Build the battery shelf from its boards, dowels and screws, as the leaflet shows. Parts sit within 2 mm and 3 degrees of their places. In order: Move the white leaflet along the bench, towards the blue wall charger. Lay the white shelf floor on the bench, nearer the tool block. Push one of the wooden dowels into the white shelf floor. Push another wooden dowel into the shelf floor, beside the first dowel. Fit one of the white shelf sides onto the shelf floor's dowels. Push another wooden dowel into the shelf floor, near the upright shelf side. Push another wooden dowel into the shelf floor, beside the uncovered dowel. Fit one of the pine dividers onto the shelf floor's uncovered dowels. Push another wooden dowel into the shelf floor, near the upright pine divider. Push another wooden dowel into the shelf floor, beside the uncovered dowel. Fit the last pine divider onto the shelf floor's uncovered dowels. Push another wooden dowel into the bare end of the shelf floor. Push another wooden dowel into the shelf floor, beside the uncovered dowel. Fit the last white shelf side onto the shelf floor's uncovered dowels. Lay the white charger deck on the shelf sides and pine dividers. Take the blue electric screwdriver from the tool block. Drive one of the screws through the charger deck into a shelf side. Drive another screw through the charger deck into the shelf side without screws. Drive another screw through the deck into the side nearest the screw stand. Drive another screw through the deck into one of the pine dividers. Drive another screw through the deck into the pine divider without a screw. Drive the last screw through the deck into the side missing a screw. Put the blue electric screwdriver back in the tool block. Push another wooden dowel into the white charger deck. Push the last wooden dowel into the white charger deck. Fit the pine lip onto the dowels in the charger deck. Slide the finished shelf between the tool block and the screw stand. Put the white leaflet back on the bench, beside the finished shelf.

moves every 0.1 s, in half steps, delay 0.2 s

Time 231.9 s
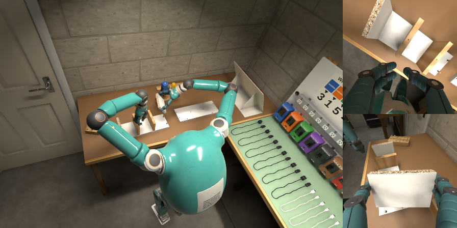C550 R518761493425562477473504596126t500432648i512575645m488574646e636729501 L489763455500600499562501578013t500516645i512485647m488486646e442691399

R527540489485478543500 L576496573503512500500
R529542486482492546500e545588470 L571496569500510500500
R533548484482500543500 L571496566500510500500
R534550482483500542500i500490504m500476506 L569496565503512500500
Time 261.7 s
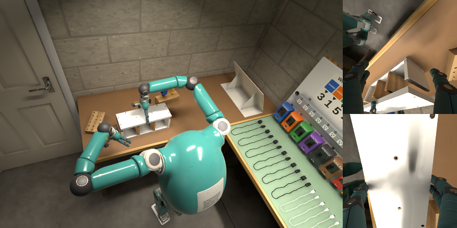C550 R489771472501600496461504592124t500425645i512566646m488566646e561706489 L452776423519592533411501546126t500575645i512426647m488426646e434719329

R498516499
R499514502
R499512502499500502500
R500510500
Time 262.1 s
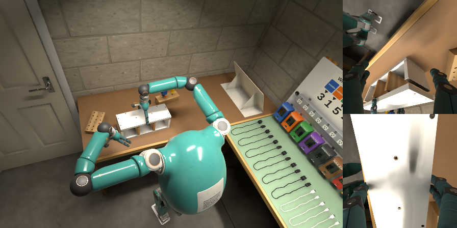C550 R488774472502600495462505592124t500425645i512566646m488566646e560708489 L452776423519592533411501546126t500575645i512426647m488426646e434719329

R500508500
R500506500
hold
Rt500534507i500473503m500474503
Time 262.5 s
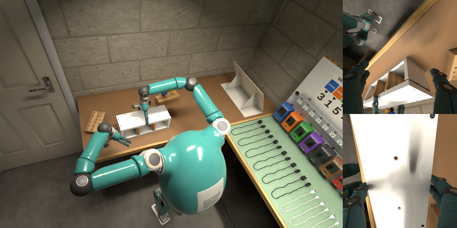C550 R488777472501600495462505592124t500425645i512566646m488566646e560709490 L452776423518592533411501546126t500575645i512426647m488426646e434719329

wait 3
R500498500
R500496500
R500494497
R500496497
R500498497
R500502500
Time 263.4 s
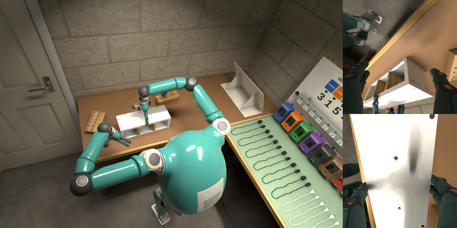C550 R488777471501600495462505592124t500425645i512566646m488566646e560709490 L452776423519592533411501546126t500575645i512426647m488426646e434719329

hold
R500500500
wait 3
R500498500
R500496500
hold
hold
R501498498
R501500498
hold
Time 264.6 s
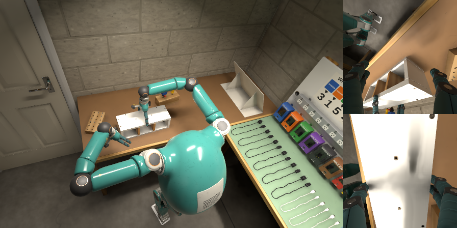C550 R488777471501600495462505592124t500425645i512566646m488566646e560709490 L452776423519592533411501546126t500575645i512426647m488426646e434719329

R500500500
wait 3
R500504500t500517505i500487502m500487502
Rt500501500i500500501m500500501
Rt500499500i500502500m500502500
R500502500t500497499i500503500m500503500
Rt500497498i500503500m500503500
Rt500493496i500510498m500510498
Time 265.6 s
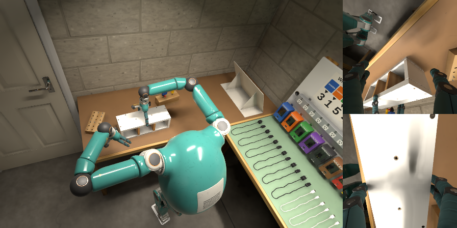C550 R488777471501600495462505592126t500423644i512569646m488569646e560710490 L453776423518592533411501546126t500575645i512426647m488426646e434719329

Rt500493495i500510497m500510497
Rt500496498i500507498m500507498
Rt500502501
hold
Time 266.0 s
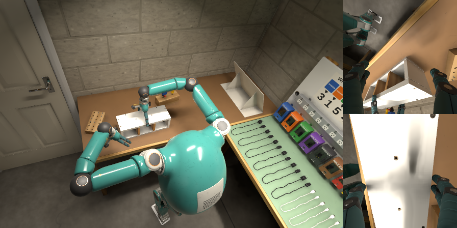C550 R488777471501600495462505592126t500416640i512578644m488578644e560710490 L452776423519592533411501546126t500575645i512426647m488426646e434719329

hold
hold
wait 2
R500480500 Lt500491500i500509500m500509500
R500458503500502500500e507474493 Lt500487500i500512500m500513500
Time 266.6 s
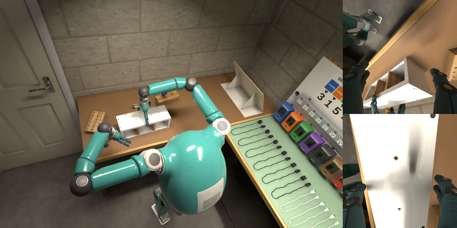C550 R488777471501600495462505592126t500419642i512580643m488580643e560710490 L452776423518592533411501546126t500575645i512426647m488426646e434719329

R509446516500512500500 Lt500488500i500511500m500512500
R519444535500524500500t500506503i500496502m500496502 Lt500491500i500511500m500511500
R532446559500540500500t500514503i500488503m500489503 Lt500494500i500511500m500512500
R541446575502552501500i500488503m500489503 Lt500494500i500511500m500512500
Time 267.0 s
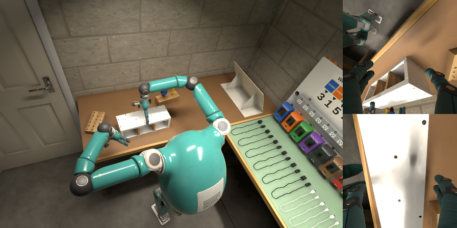C550 R489769473501600495467505594126t500419642i512580643m488580643e563704490 L452776423519592533411501546107t500562646i512438647m488439647e434718329

R545450583503556500500t500508501m500491502 Lt500494500i500511500m500512500
R546450584503556500500t500501500i500488500m500488500e546470508 Lt500493500i500511500m500512500
R546448584503556500500i500488500m500487500 Lt500493500i500511500m500512500
R545448583503558500500t500505500i500488500m500488500 Lt500492500i500511500m500512500
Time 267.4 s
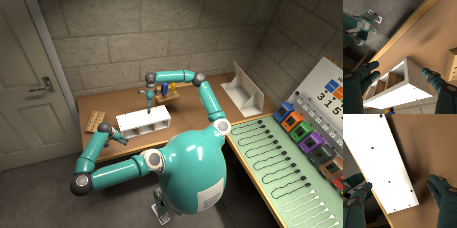C550 R498757490499600496505504600119t500432645i512568647m488568646e574698493 L453776423519592533411501546086t500555646i512451647m488452647e434718329

R545450583501558498500t500509500i500488500m500488500 Lt500492500i500512500m500512500
R546452584501556498500t500511500i500488500m500487500 Lt500491500i500512500m500512500
R548466585503556500500t500509500i500488500m500487500 Lt500491500i500512500m500512500
R550482589504556498500t500509500i500489500m500489500e519496504 Lt500491500i500513500m500512500
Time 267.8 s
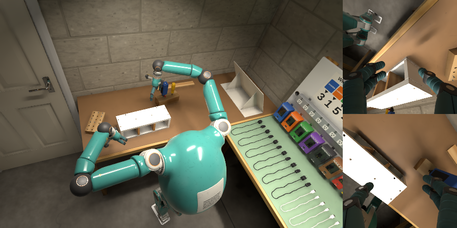C550 R507748505498600497541503591102t500436646i512555647m488555646e581695493 L453776423518592533411501546067t500547646i512462647m488464647e434719329

R549494590502554497500t500508500i500495500m500495500e510500502 Lt500488500i500513500m500512500
R545496583501550498500t500509500i500496500m500496500 Lt500488500i500512500m500507500
R534500563501538498500t500510500 Lt500488500i500506500m500505500
R523502540501524498500t500499500m500499500 Lt500487500i500505500m500504500
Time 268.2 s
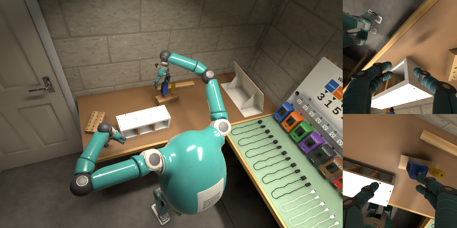C550 R518742527499600499578502563076t500448646i512542646m488542646e585695495 L453776423518592533411501546038t500534646i512478647m488480647e434718329

R511500520503512500500t500505500i500493500m500493500 Lt500487500
Rt500501500i500499500m500499500 Lt500498499i500504499m500503499
Rt500505500 Lt500497500i500501500m500501500
Rt500504500m500503500 Lt500497500
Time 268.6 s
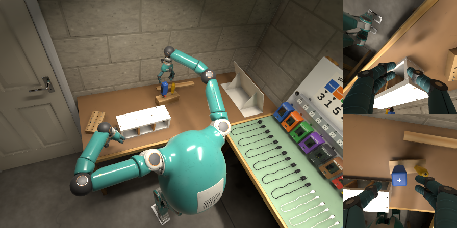C550 R522743534499600500587501549068t500453646i512538647m488538646e585696495 L452776423518592533411501546018t500519646i512484647m488484647e434718329

Rt500509499i500494499m500495499
Rt500502500i500501500m500501500
hold
Rt500498500
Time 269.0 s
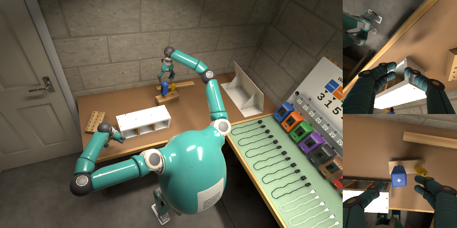C550 R522743534499600500587500550060t500460645i512537646m488537646e585696495 L452776423518592533411501546015t500517646i512485647m488485647e434718329

hold
hold
R498516499
R498532496499500502500
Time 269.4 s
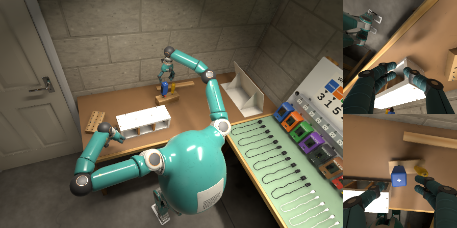C550 R522743534499600500587500550063t500459645i512540646m488539646e585696495 L452776423518592533411501546014t500516646i512485647m488485647e434718329

R499546494
R498552496500498503500
R498562499
R500568500e509520511
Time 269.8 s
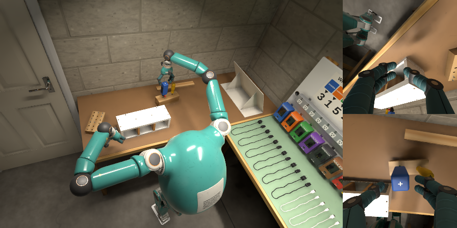C550 R522752533498600500587502550063t500459645i512540646m488539646e588699498 L452776423519592533411501546014t500516646i512485647m488485647e434718329

R500570500e508520510
R501564498e505522511
R500546500e504518508
R502532501e501512506
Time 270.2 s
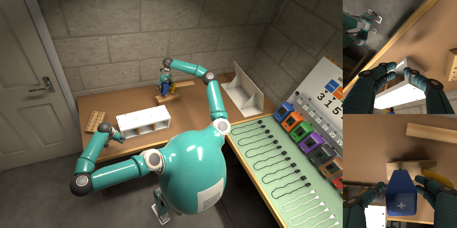C550 R522765533498600500586502550063t500459645i512540646m488539646e589703500 L452776423519592533411501546014t500516646i512485647m488485647e434719329

R500520500
R500520500
R500520500
R500516500
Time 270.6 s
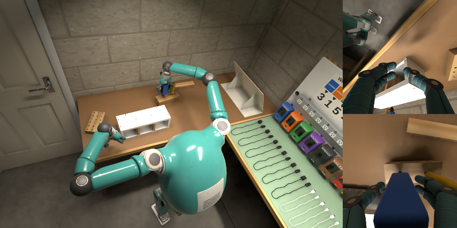C550 R522772533498600500587502550063t500459645i512540646m488539646e590706501 L452776423519592533411501546014t500516646i512485647m488485647e434718329

R500510500
hold
hold
hold
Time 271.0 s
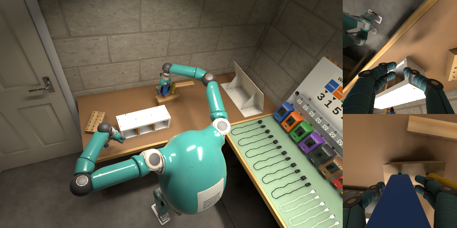C550 R522774533498600500587502550063t500459645i512540646m488539646e590707501 L453776423518592533411501546014t500516646i512485647m488485647e434718329

hold
hold
hold
Rt500505500i500495500m500495500
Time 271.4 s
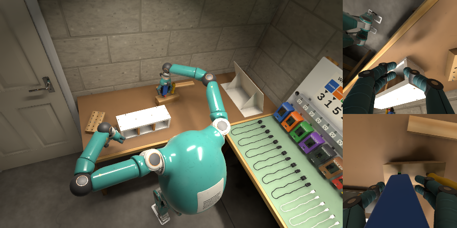C550 R522774533498600500587502550063t500459645i512540646m488539646e590707501 L452776423518592533411501546014t500516646i512485647m488485647e434718329

hold
Rt500505500i500495500m500495500
Rt500505500i500495500m500495500
Rt500505500i500495500m500495500
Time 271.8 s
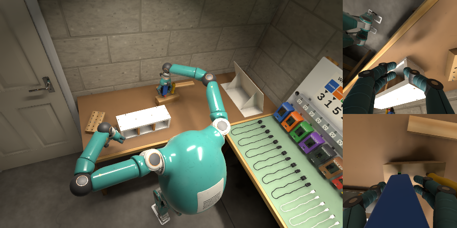C550 R522774533498600500587502550055t500463645i512536647m488535646e590707501 L452776423518592533411501546014t500516646i512485647m488485647e434718329

Rt500505500i500495500m500495500
Rt500505500i500495500m500495500
Rt500505500i500495500m500495500
Rt500505500i500495500m500495500
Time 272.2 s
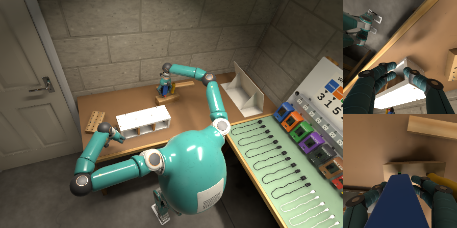C550 R522774533498600500587502550044t500469645i512530647m488530647e590707501 L452776423518592533411501546014t500516646i512485647m488485647e434718329

Rt500505500i500495500m500500501
Rt500505499i500497499m500497499
Rt500519494i500486496m500485496
Rt500531486i500476491m500474491
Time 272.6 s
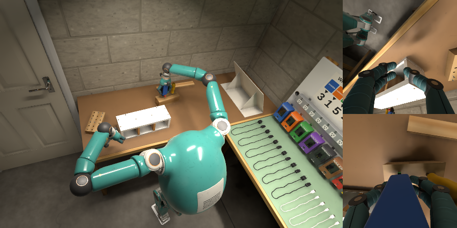C550 R522774533498600500587502550039t500472646i512527647m488529647e590707501 L452776423518592533411501546014t500516646i512485647m488485647e434718329

Rt500536482i500472489m500471489
R500494500t500536482i500471489m500470489
R500476500
R500452500
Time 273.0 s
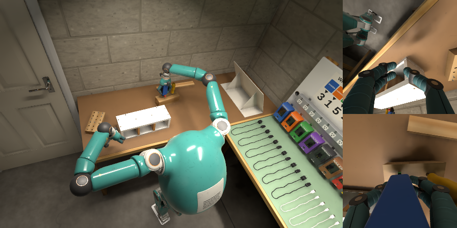C550 R522774533498600500587502550035t500474645i512526646m488527646e590707501 L452776423518592533411501546014t500516646i512485647m488485647e434718329

R500436500
R500428500
R500430500e488470486
R500436500
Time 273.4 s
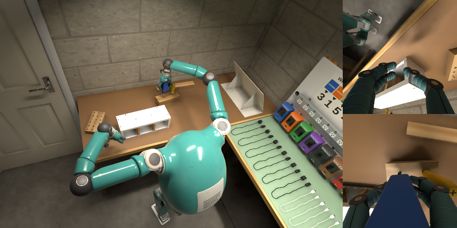C550 R522762533498600500587502550035t500474645i512526646m488527646e590703500 L452776423518592533411501546014t500516646i512485647m488485647e434718329

R500452500
R500472497
R498486499
hold
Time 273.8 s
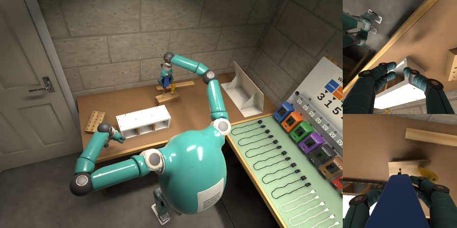C550 R522752533498600500586502550035t500474645i512526646m488527646e588699497 L452776423519592533411501546014t500516646i512485647m488485647e434718329

hold
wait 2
L500480500488500506500
L494458498475500514500
R502498501 L477450491465500519500
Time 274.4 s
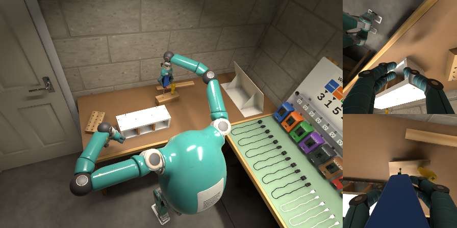C550 R522751533498600500586502550035t500474645i512526646m488527646e588699497 L452776423518592533411501546014t500516646i512485647m488485647e434718329

L462454481460500523500
L463466479467500519500
L471480485476500513500
L484492491488500506500
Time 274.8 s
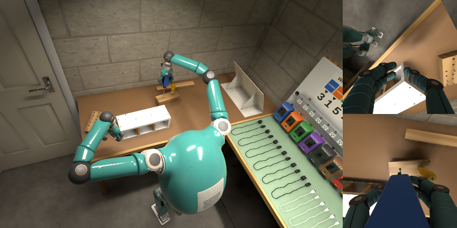C550 R522751533498600500586502550035t500474645i512526646m488527646e588699497 L448767420506599511411500546014t500516646i512485647m488485647e430711341

hold
L498502499499500502500
hold
hold
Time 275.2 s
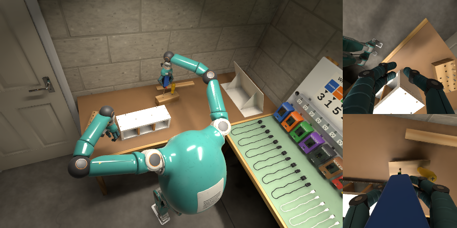C550 R522751533498600500586502550035t500474645i512526646m488527646e588699497 L444764418500600501411500546014t500516646i512485647m488485647e430709344

L501500498 B500502500
B501505499
B501508498
B502512498
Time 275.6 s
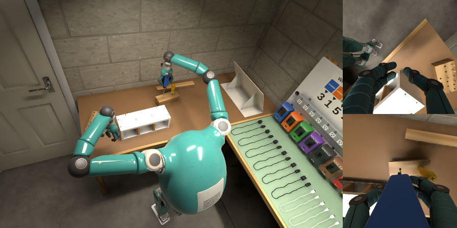C550 R522751533498600500586502550035t500474645i512526646m488527646e588699497 L444764418500600500411500546014t500516646i512485647m488485647e429708345

B502516498
B502519497
B503522497
B504525497
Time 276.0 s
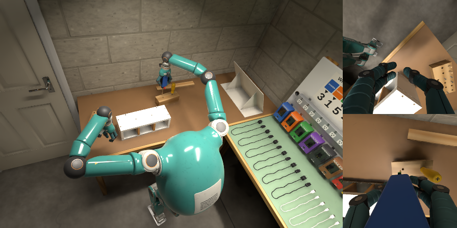C550 R518751532498600500587502550035t500474645i512526646m488527646e584699495 L439764417499600500412500547014t500516646i512485647m488485647e425708343

B504527496
B504530495
B504532495
B504534495
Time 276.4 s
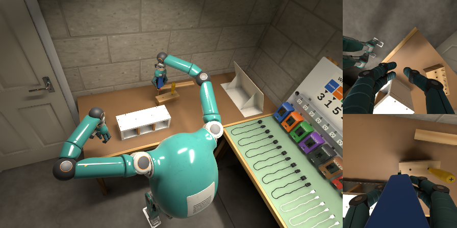C550 R508751528498600500587502549035t500474645i512526646m488527646e573699490 L428764414500600500412500548014t500516646i512485647m488485647e411709340

B505535495
B505537494
B505538494
B505539494
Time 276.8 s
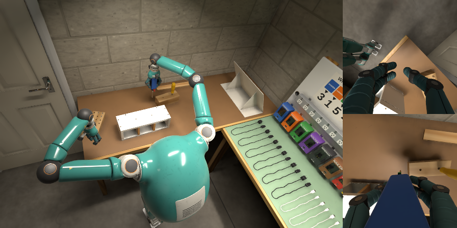C550 R497751523498600500588502547035t500474645i512526646m488527646e560699484 L415764410500600500413500549014t500516646i512485647m488485647e396708337

B506539494
B506539494
B505539494
B505538495
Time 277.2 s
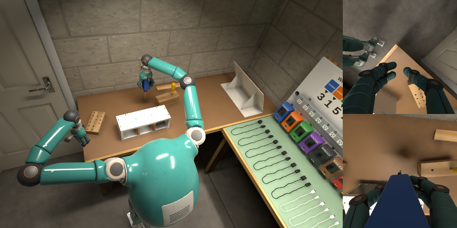C550 R484751517498600500589502546035t500474645i512526646m488527646e546699477 L399764406500600500414500551014t500516646i512485647m488485647e379708334

B505537495
B505535495
B505534494
B505533495
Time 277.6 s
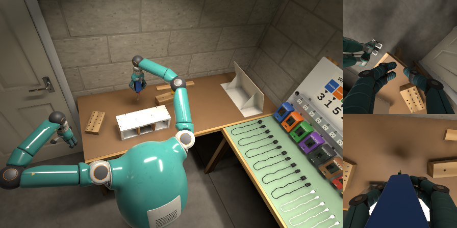C550 R470751512498600500590502544035t500474645i512526646m488527646e532699472 L384764403500600500415500552014t500516646i512485647m488485647e364709330

B504530496
B503528496
B503525496
B503523496
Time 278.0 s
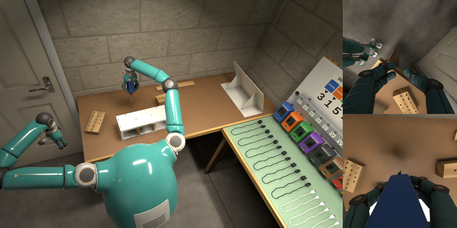C550 R459751509498600500590502543035t500474645i512526646m488527646e521699467 L372765400500600500415500553014t500516646i512485647m488485647e350709328

B503519497
B502516498
B502513498
B501509498
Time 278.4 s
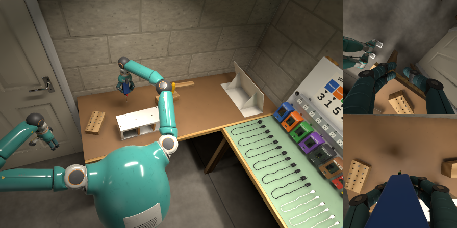C550 R452751506498600500591502542035t500474645i512526646m488527646e515699465 L364765399500600500416500554014t500516646i512485647m488485647e343709327

B501506499
hold
hold
hold
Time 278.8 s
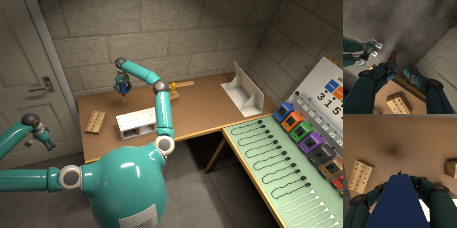C550 R449751505498600500591502542035t500474645i512526646m488527646e511699463 L360764398500600500416500555014t500516646i512485647m488485647e339709326

R492498493500484500500
R481500485500466500500
R471502479501450498500
R467502477499442497500
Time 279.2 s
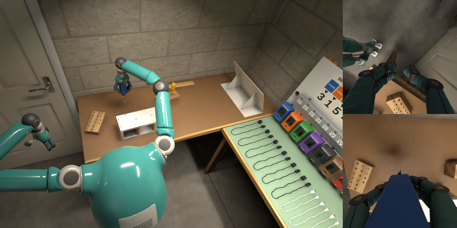C550 R448751504498600500587502549035t500474645i512526646m488527646e511699463 L360764398500600500416500554014t500516646i512485647m488485647e339709326

R466504474498438499500
R466504474500438500500e480504498
R466502474500438500500e476502498
R465500473500438500500e474502497
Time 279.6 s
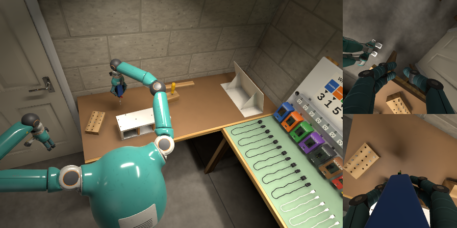C550 R442752500499600499563501578035t500474645i512526646m488527646e507701463 L360764398500600500416500554014t500516646i512485647m488485647e339709326

R466504474498438499500e474506497
R466502474501438498500
R466502474501438498500
R465502473500438500500
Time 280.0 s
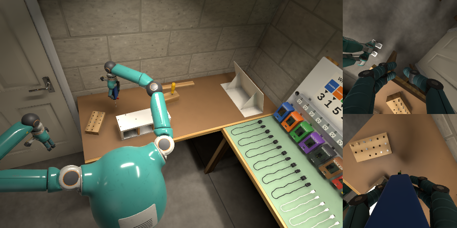C550 R434753494499600499516502599035t500474645i512526646m488527646e500702463 L360765398500600500416500555014t500516646i512485647m488485647e339709326

R465504476498438499500
R466504474500436500500
R466504474500438500500e471500491
R466502474501438498500
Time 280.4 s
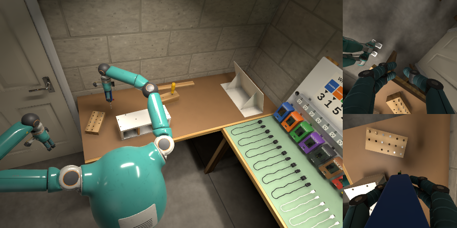C550 R426754488500600499469501595035t500474645i512526646m488527646e495705462 L360764398500600500416500554014t500516646i512485647m488485647e339709326

R466500474501438498500
R466504474500438500500
R465502476500438500500
R465502476500438500500
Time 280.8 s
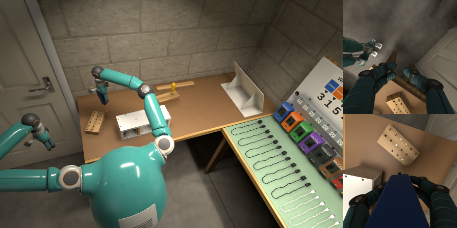C550 R419755483500600499429501571035t500474645i512526646m488527646e488706459 L360764398500600500416500554014t500516646i512485647m488485647e339708326

R466502474500438500500
R466502474500438500500
R466502474501438498500e467502481
R466504474501438498500e470504481
